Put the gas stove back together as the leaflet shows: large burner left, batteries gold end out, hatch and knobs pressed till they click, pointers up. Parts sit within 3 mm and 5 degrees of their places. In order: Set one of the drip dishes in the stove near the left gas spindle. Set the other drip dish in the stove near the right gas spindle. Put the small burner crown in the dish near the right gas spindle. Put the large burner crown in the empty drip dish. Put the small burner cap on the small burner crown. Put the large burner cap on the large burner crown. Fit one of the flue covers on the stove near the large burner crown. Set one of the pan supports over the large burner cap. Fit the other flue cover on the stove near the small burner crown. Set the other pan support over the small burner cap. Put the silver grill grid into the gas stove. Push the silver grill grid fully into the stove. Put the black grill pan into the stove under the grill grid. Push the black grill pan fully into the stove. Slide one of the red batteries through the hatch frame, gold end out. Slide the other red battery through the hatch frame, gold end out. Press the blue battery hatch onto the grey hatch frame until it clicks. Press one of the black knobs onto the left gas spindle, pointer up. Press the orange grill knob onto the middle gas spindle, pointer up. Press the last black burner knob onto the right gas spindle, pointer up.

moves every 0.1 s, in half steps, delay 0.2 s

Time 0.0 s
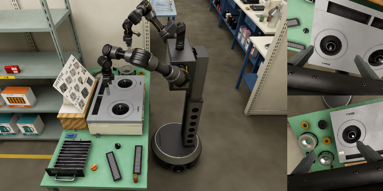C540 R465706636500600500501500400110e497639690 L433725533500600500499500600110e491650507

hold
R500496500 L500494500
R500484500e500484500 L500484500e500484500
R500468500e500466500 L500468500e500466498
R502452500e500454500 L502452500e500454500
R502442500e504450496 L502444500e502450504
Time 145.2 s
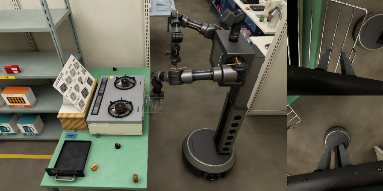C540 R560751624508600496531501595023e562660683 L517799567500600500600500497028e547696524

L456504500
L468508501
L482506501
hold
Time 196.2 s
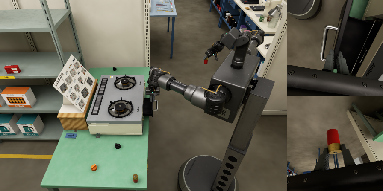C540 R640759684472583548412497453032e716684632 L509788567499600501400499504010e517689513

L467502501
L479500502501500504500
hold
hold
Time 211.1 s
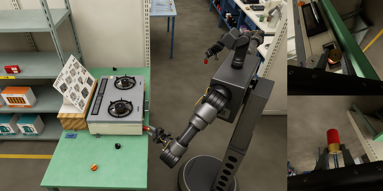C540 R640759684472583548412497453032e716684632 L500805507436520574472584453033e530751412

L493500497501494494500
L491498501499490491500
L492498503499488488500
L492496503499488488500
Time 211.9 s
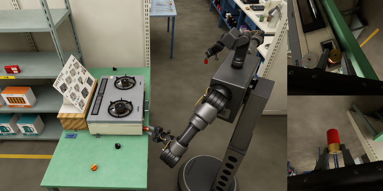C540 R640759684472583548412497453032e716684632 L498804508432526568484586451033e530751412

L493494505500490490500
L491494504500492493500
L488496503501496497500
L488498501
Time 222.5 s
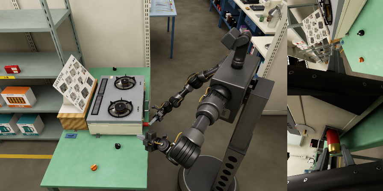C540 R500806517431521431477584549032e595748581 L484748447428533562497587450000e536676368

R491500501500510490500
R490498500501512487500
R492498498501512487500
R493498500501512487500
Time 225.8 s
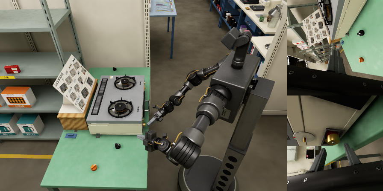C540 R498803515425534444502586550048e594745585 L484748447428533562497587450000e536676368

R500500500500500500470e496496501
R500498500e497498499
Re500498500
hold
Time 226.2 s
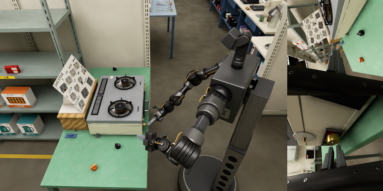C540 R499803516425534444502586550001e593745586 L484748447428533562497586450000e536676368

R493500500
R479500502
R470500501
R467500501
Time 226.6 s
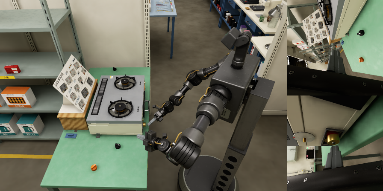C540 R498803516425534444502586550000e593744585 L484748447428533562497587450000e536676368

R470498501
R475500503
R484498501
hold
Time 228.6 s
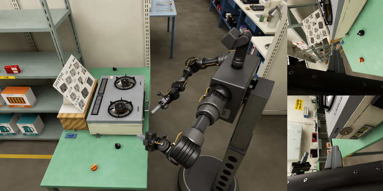C540 R507767515425534444502586550000e592727606 L484748447428533562497587450000e536676368

R477400501e475428510
R476402500e477428506
R476402500e481430504
R480408499e483430504
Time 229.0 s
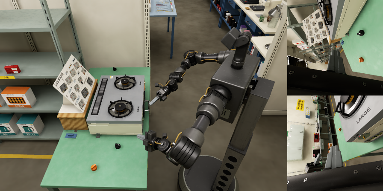C540 R503746515425534444502586550000e587713609 L484748447428533562497586450000e536676368

R490440500
R497476499
hold
hold
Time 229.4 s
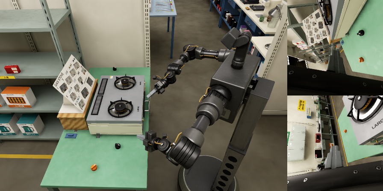C540 R499731515425534444502586550000e584700610 L484748447428533562497587450000e536676368

hold
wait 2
R501502502
hold
hold
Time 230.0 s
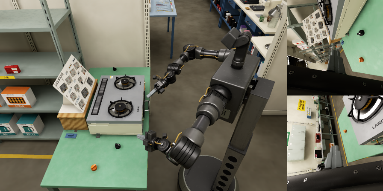C540 R499731515425534444502586550000e583699610 L484748447428533562497587450000e536676368

hold
hold
B504500500
B512500500
B522500500
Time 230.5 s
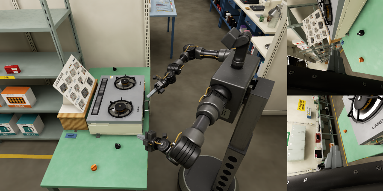C540 R499731516425534444502586550000e584699610 L484748447428533562497586450000e536676368

B530500500
B538500500
B546500500
B552500500
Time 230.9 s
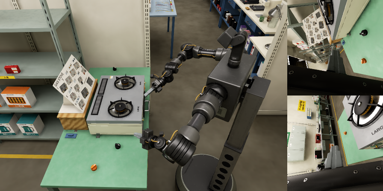C540 R493731520424534444502586550000e577699614 L478748451428533562496587450000e530676373

B557500500
B563500500
B567500500
B568500500
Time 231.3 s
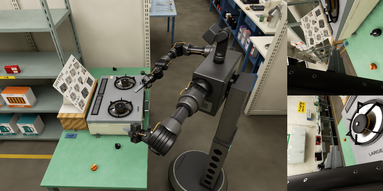C540 R478731531425534444502586550000e559699627 L462748462428533562496587450000e512676385

B570500500
B571500500
R502498499 B571500500
B569500500
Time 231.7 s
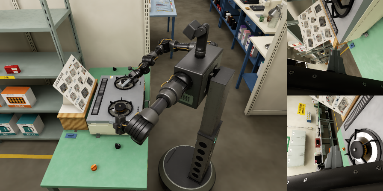C540 R450731549425534444502586550000e535699643 L435749481429533562497586450000e487676402

B565500500
B561500500
B556500500
B550500500
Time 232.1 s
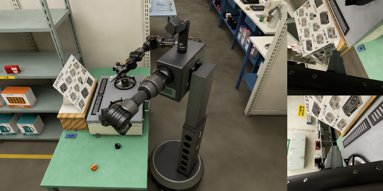C540 R425731566425534444502586550000e510699660 L410749498429533562497586450000e463676419

B543500500
B536500499
B528500499
B519500500
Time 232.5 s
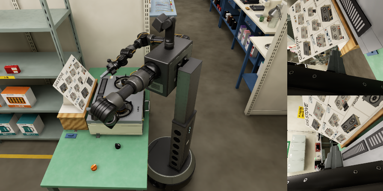C540 R409731577425534444502586550000e492699672 L394749509429533562497586450000e445676431

B510500500
hold
hold
hold
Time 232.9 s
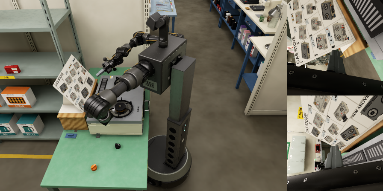C540 R400731584425534444502586550000e485699677 L384749516429533562497586450000e437676436

hold
hold
L459500489509504482540
L422502471517506461540
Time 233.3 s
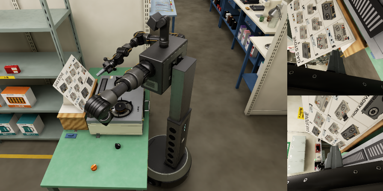C540 R401731583424534444502586550000e485699677 L385748515429533562496587450000e437676436

L401512461518506449540
L400530464516504443540
L405546471514500439527
L414560474510496437500
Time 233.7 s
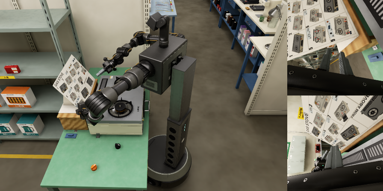C540 R401731584424534444502586550000e485699677 L373750511439541568514590458029e439670436

L428572477506492438500
L443580476500488437500
L458586481494484439500
L471588483488480440500
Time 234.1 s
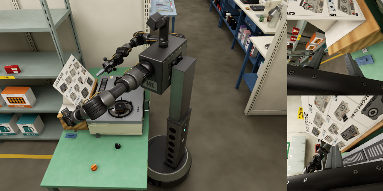C540 R400731584424534444502586550000e485699677 L355761505459557571551579466056e432681439

L484590487482476442500
L494590487474474445500
L504586488469472448500
L509582489467470452500
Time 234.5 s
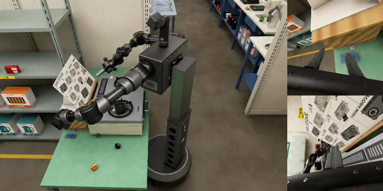C540 R401731583424534444502586550000e485699677 L348776502476572565580553471056e422700450

L514578485465468456500
L515570487466470461500
L512544489476482475500
L504518495486494490500
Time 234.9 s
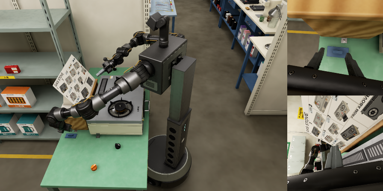C540 R400731584424534444502586550000e485699677 L349795500495589544598512486056e410709469

hold
L502500496
hold
hold
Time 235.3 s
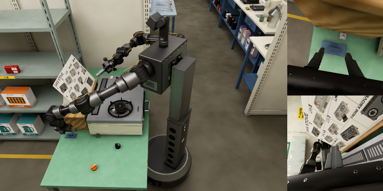C540 R400731584425534444502586550000e485699677 L350801499503594534600499494056e405711479

L495518503500500500500
L493536507
L495544513e492524549
L497540514e498522536
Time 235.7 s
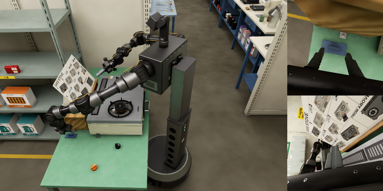C540 R401731583424534444502586550000e485699677 L350801499503594534600500493056e404711481

L502534511e499522530
L501526509e499520530
L501514504e500510517
Le502504506
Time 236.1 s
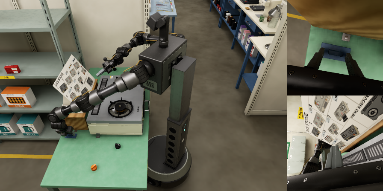C540 R400731584424534444502586550000e485699677 L349810501503594534600499493056e403716490

hold
L500502500500500500500
hold
hold
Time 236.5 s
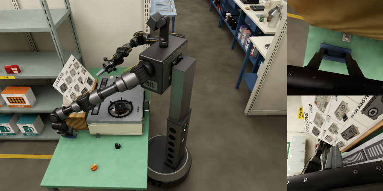C540 R401731584424534444502586550000e485700677 L350812502502594534600500494056e402718492

hold
L501502502500500500460
L501502502500500500460
L501502502500500500460
L500502500500500500460
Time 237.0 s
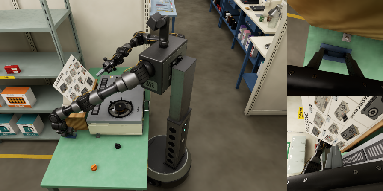C540 R401731584424534444502586550000e485699677 L349812502502594534600500494056e403718492

L500502500500500500461
hold
L500492500
L500472500
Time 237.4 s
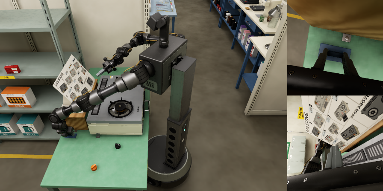C540 R401731584424534444502586550000e485699677 L350812502502594534600500494039e403718491

L502448499
L502430499
L502422499
L500418500
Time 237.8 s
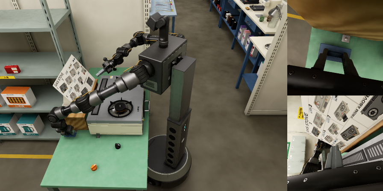C540 R400731584425534444502586550000e485699677 L349807502502594534600500494039e404714485

L501436502
L501468502
hold
L500500500
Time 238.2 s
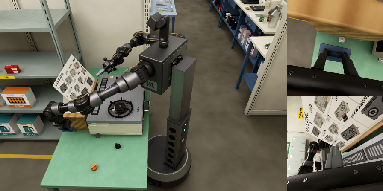C540 R401731584424534444502586550000e485699677 L349792502502594534600500494039e406707475

hold
B500500501
B500500506
B500500515
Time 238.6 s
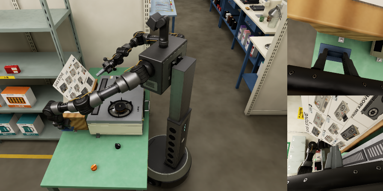C540 R400731584425534444502586550000e485699677 L349791502502594534600500494039e406706474

B501500526
R499500496 B501500537
L501502494 B501500547
R500500496 B501500556
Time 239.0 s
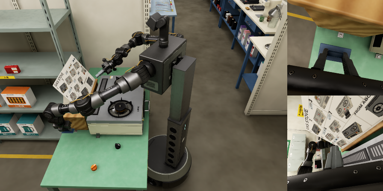C540 R400731578427534441500586550000e480699675 L352791494501594534600500498039e409706469

L503498496 B502500563
B502500569
R502500499 B502500574
L502500499 B502500577
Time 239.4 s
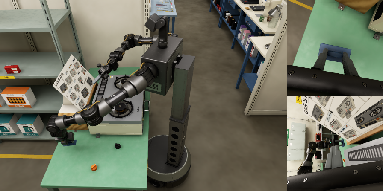C540 R398731559435534432493586550000e462699664 L362791469496594534599500511039e425706449

B502500580
R502498500 B502500581
B502500580
B502500577
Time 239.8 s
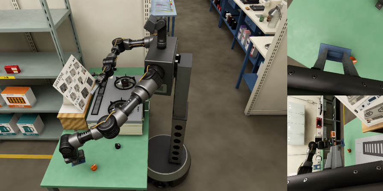C540 R402731524455534418481586547000e440700644 L390791428488594532593500536039e452706427

B502500573
B502500569
B502500562
B501500554
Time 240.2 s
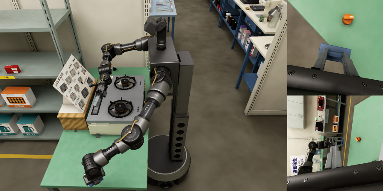C540 R412731496472534410472586542000e422699619 L420791400482594529584500554039e485706411

L498498502 B501500544
B501500535
R499500506 L497498503 B501500524
R497500505 L497500503 B500500513
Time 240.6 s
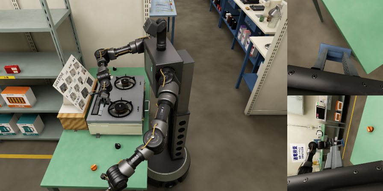C540 R426731473490534407464586536000e413699599 L452791381476594525572500569039e510706404

R496500505 L495500503
hold
L499498502
hold
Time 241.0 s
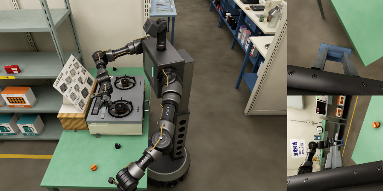C540 R429731469495534406463586534000e411700594 L460791377475594524569500573039e516706403

hold
R496508536503500497528 L525508522503498505500
R492516573508502494500 L550514545504496509500
R488520601511502491500 L566510568504494514500
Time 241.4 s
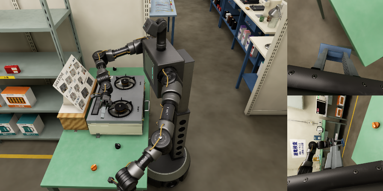C540 R429731469495534406463586534000e411700594 L459791377475594524569500573039e516706403

R494518610511502491500e484482593 L561504588505494518500
R490520616513502489500e489482599 L555506601507494519500
R488520615513502489500e495480600 L544508608507496519500
R487520615513502489500e501478602 L538508608509494519500
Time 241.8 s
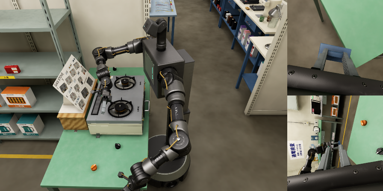C540 R427735486495541409468586540028e408698610 L470794389467591525566504575039e542704400

R488520615513502489500e506478604 L537508612511494522500
R492518616513504489500e513480603 L537508612511492522500
R492516616513504489500e519478601 L535506612510492524500
R492518618515504490500e525478603 L533506613512490524500
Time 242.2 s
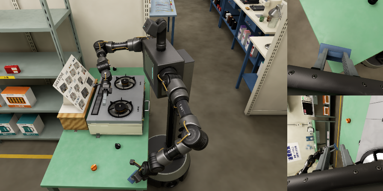C540 R425738507497548412474584547028e408695631 L477796408456586527563507577039e556693400

R492518618515504490500e532478600 L529506612511490526500
R490518616515504490500e537478600 L527506611513488529500
R490518616515504490500e541474597 L525504611512488530500
R492518616515506490500e549480593 L524502608512486530500
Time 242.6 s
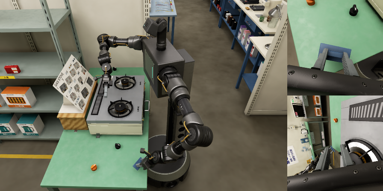C540 R424742531498556417482581556028e413690652 L484797431442575530557511582039e559693401

R494518617515506492500e555482592 L524504608514486533500
R492518616515506492500e559482585 L522504608515486535500
R492520618515506490500e564484582 L521504610516484540500
R490518616515506490500e568488577 L520502607516482540500e539632577
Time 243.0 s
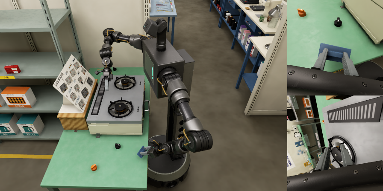C540 R422746558499565424490575565028e423686671 L490798456423556530545515588039e563708405

R492520618515508492500e571492574 L517502609517482542500
R492520618515508492500e571490566 L515500608519482545500
R492520616515508492500 L516502606520482547500
R490520616517508492500 L514504606521480550500
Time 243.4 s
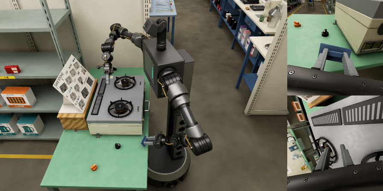C540 R421750582500573431499569573028e437684688 L494799478408529525530515594039e570734420

R490522616517508492500 L512504607520480553500e542604684
R490522618517508492500 L506506604520482553500e542586707
R490524618516510494500 L497510591519486549500e526564719
R490524618516510494500 L496514567515490535500e505540682
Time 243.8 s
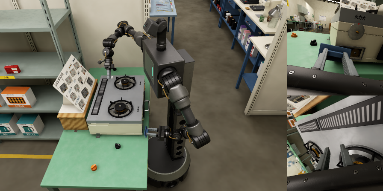C540 R419754605501579439507561579028e451683699 L497800500401491513513508599039e579758451

R490526618519510493500 L498510537508494517500e497518599
R490526616519510493500 Le499506527
R491526614518510495500
R492524612518510495500
